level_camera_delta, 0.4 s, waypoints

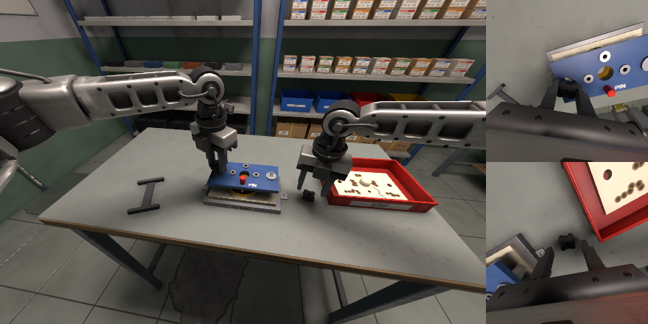R 193 350 301, 0 100 0, 92 0 -39, 52. L -71 299 338, 0 100 0, 80 0 -60, 32. Base. Head 1 40. Camera 400, 0 64 76, 100 0 0

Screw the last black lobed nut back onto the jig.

R500500500 L500499500501500500523 B500500500
